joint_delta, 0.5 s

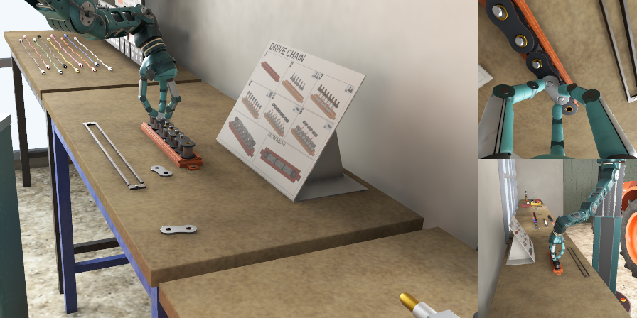R joints 23 47 40 -39 -95 -80, 530 -270 72, 0 0 -100, 56 83 0, 35, tips 0 -32 151, 9 5 152, -30 17 152. Torso joints 743. Base. Camera -1065 -529 551, 94 2 -35, 4 -100 4

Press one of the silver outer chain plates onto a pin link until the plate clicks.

R500529411501545537486t500509497i486492491m515491495 B500500500
